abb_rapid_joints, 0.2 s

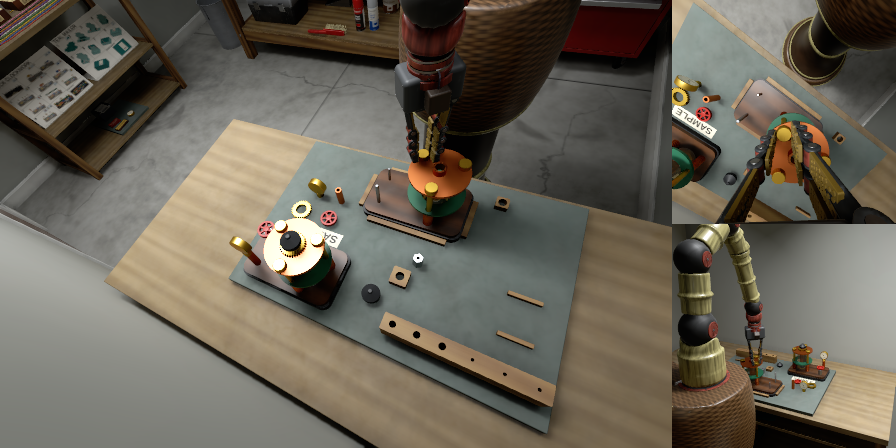R joints -23 4 46 108 0 21 -37, 407 162 184, 0 0 -100, -86 50 0, 22. Torso joints 405. Base. Camera 753 421 668, -22 -47 -85, -72 67 -19
MoveAbsJ [-23.0,3.8,46.0,108.4,0.0,21.5,-36.8], vmax, fine, tool0;
g_MoveTo 22.2;
Set_torso [404.7];
Set_base [0.0,0.0,0.0];

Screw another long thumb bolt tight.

MoveAbsJ [-22.8,3.6,46.0,108.7,0.0,21.5,-10.0], vmax, fine, tool0;
g_MoveTo 12.8;
Set_base [-0.1,-0.1,0.0];
